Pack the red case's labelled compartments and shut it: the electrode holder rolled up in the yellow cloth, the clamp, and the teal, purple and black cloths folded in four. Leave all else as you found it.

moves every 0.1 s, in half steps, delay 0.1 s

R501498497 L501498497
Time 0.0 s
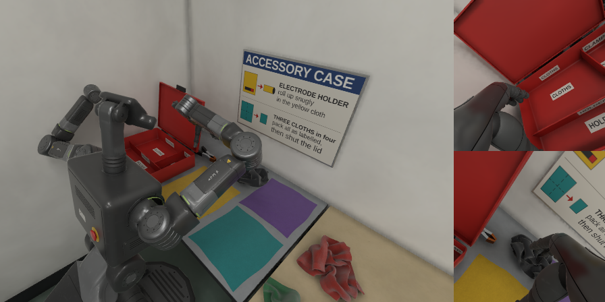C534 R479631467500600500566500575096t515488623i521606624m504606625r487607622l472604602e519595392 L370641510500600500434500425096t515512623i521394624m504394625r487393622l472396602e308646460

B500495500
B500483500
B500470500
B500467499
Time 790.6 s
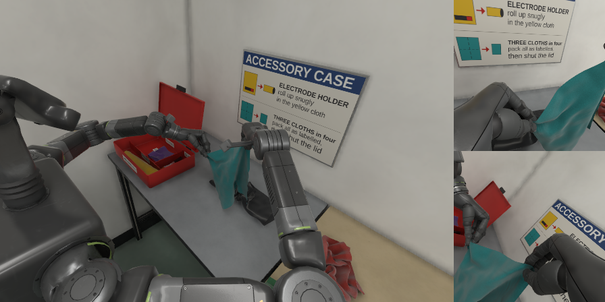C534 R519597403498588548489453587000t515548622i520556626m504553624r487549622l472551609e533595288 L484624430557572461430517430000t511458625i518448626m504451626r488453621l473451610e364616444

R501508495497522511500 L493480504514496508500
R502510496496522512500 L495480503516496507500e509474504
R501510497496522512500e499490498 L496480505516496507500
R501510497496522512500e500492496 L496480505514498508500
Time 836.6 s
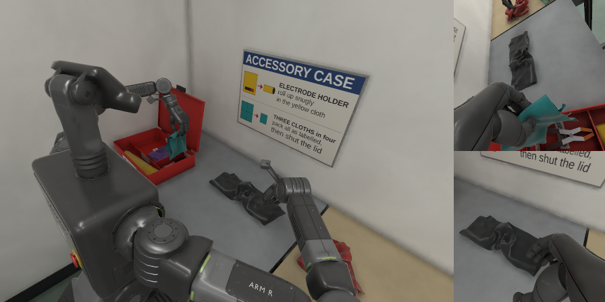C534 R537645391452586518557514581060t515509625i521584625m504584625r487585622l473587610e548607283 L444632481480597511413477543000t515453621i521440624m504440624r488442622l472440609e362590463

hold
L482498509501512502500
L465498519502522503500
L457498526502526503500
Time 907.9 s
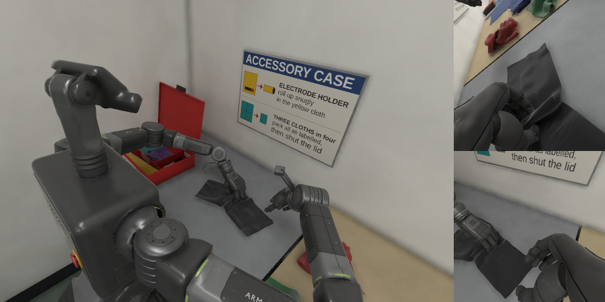C534 R544643383450584521557514581040t515520624i521574626m504574625r487575622l472577609e544603274 L514687433500600500425501566012t516462621i521436624m504433624r487435622l472433609e422622458

Lt500496499i500504499r500503500l500503500
Lt499503502i500501500m500502500r500504500l500504500
Lt499506503i500500501m500501501
L497502499t499507503i500498501m500500501r500503500
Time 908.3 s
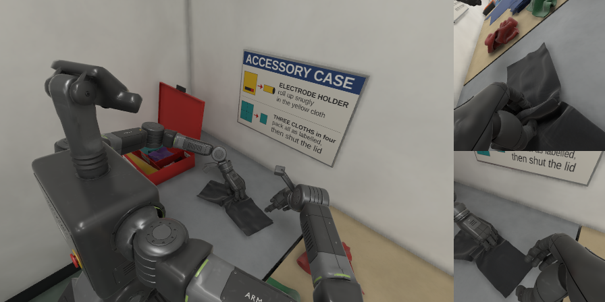C534 R544643383450584521557514581040t515520624i521574626m504574625r487575622l472577609e544603274 L514687433501600500425501566005t516459621i521440624m504437624r487439622l472437609e422622458

Lt499506502l500502500
L496502500t500505502m500500501r500502500
Lt500503501l500502500
Lt500503501i500498501l501500500
Lt500504501i500497501r500496500l500496500
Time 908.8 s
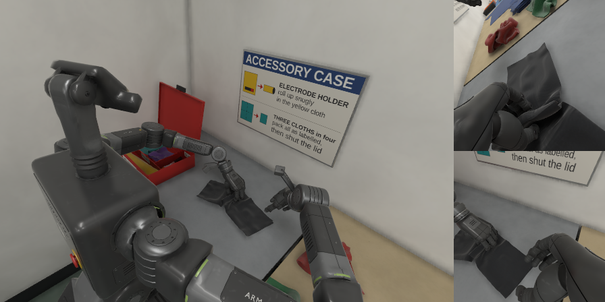C534 R544643383450584521557514581040t515520624i521574626m504574625r487575622l472577609e544603274 L514687433501600500425501566012t515465623i521439624m504437625r487441622l472439609e422622458

Lt500505501i501498501l500496500
L496502500t500503501r500499500l500499500
Lt500501500r500503500l500503500
L497502499t501491498i500503499m500502499
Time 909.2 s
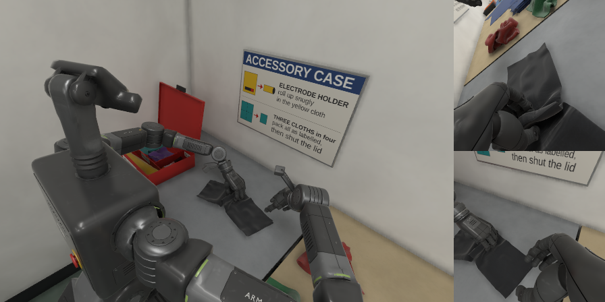C534 R544643383450584521557514581040t515520624i521574626m504574625r487575622l472577609e544603274 L514687433501600500425501566014t515467624i521438625m504437625r487439622l472437609e422622458

Lt502483495i499507498m500504499
L497500499t502480493i499509497m500505498
Li499508498m500505499r500501500l500501500
L497500502t501488495r500502500l500502500
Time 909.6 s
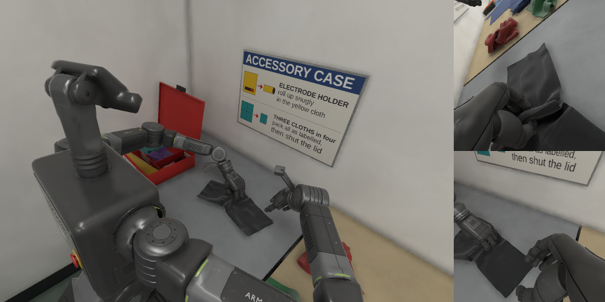C534 R544643383450584521557514581040t515520624i521574626m504574625r487575622l472577609e544603274 L514687433500600500425501566001t516457621i520441624m504440624r487441622l472439609e422622458

Li500508498m500504499
L497502499t501487495i500509497m500504499r500502500l500502500
Lr500502500
Lt501486494m500505499
Li500509497l500501500
Li500510497r500502499
hold
L497502502l501501500
Lt501485494m500505498r500502500
L496502500
hold
Li499511496l500501500
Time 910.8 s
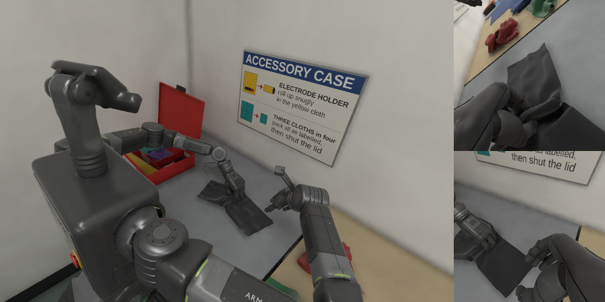C534 R544643383450584521557514581040t515520624i521574626m504574625r487575622l472577609e544603274 L514687433501600500425501566000t516457622i521442625m504441625r487445622l473444609e422622458

Lt501485493
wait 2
L497494499
L497490499
L498482501
L498474501m501505498
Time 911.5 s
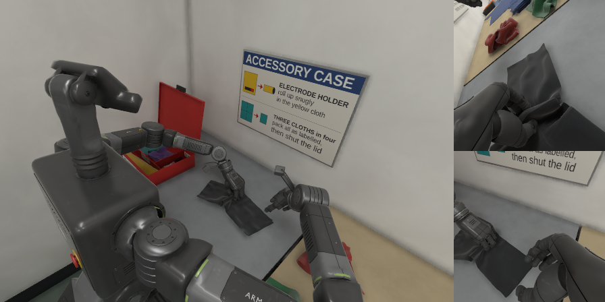C534 R544643383450584521557514581040t515520624i521574626m504574625r487575622l472577609e544603274 L513686433500600500425500566000t516457622i521442625m504442625r487445622l473444609e422622458

L497466499
L497464499
L497466499
L499468498
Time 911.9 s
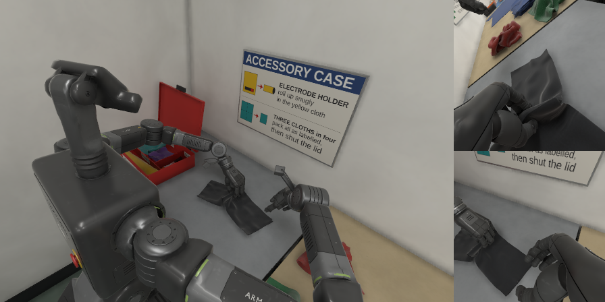C534 R544643383450584521557514581040t515520624i521574626m504574625r487575622l472577609e544603274 L513681433500600500425500566000t516457622i521441625m504442625r487445622l473444609e421619459

L497472499
L497478499
hold
L498494501
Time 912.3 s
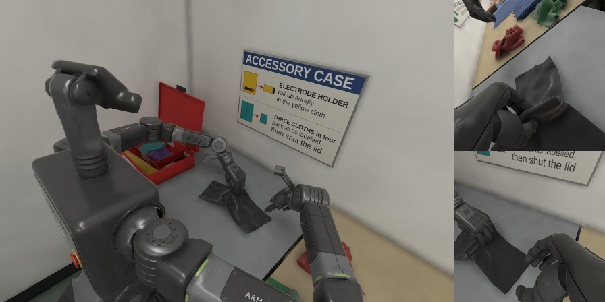C534 R544643383450584521557514581040t515520624i521574626m504574625r487575622l472577609e544603274 L513675433500600500425500566000t516457622i521441625m504442625r487445622l473444609e421616460

hold
hold
hold
L496488498
L497476495
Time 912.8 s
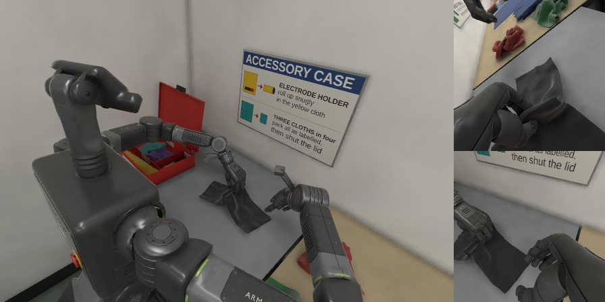C534 R544643383450584521557514581040t515520624i521574626m504574625r487575622l472577609e544603274 L514675433500600500425500566000t516457622i521441625m504442625r487445622l473444609e421616460

L496462493501500502500e502472503
L495452491e500464504
L495444491501500502500
L494442490502500503500
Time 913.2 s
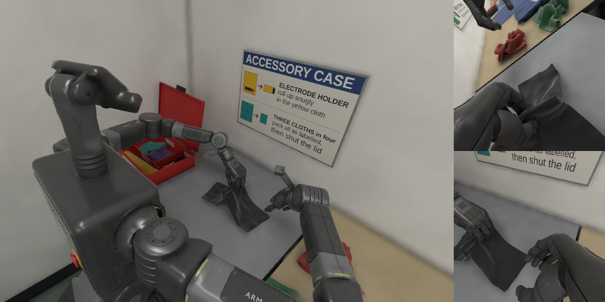C534 R544643383450584521557514581040t515520624i521574626m504574625r487575622l472577609e544603274 L513667431499600500425499566000t516457622i521441625m504442625r487445622l473444609e421610461

L494440490
L495440491502500503500
L495438491502500503500
L495440491504500502500
